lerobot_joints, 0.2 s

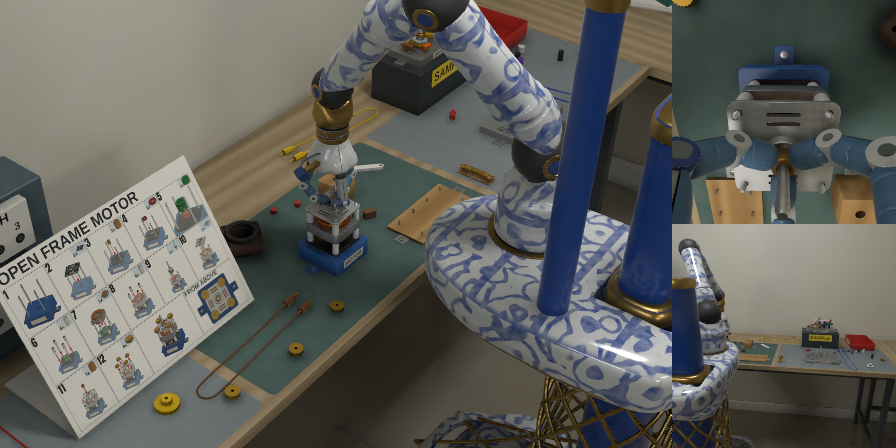R joints -48 31 -39 122 34 38 16, 425 107 124, -1 2 -100, 87 -49 -2, 10, tips 0 -13 132, 12 6 132, -12 7 131. Torso joints 580. Base. Camera -522 1297 1257, 49 -62 -61, -79 -62 0
{"j1.pos": -48.3, "j2.pos": 31.0, "j3.pos": -38.7, "j4.pos": 122.2, "j5.pos": 33.7, "j6.pos": 37.8, "j7.pos": 15.6, "grip.pos": 7, "thumb_x.pos": 0.0, "thumb_y.pos": -13.2, "thumb_z.pos": 131.6, "index_x.pos": 11.5, "index_y.pos": 5.9, "index_z.pos": 131.7, "middle_x.pos": -11.9, "middle_y.pos": 6.5, "middle_z.pos": 131.2, "t1.pos": 580.4, "forward.pos": 0.0, "left.pos": 0.0, "turn_left.pos": 0.0}

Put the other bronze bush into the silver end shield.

{"j1.pos": -48.4, "j2.pos": 30.9, "j3.pos": -38.8, "j4.pos": 122.2, "j5.pos": 33.6, "j6.pos": 37.9, "j7.pos": 15.7, "grip.pos": 8, "thumb_x.pos": 0.0, "thumb_y.pos": -14.1, "thumb_z.pos": 131.5, "index_x.pos": 12.5, "index_y.pos": 6.9, "index_z.pos": 131.7, "middle_x.pos": -12.9, "middle_y.pos": 6.5, "middle_z.pos": 131.2, "t1.pos": 580.4, "forward.pos": 0.0, "left.pos": 0.0, "turn_left.pos": 0.0}
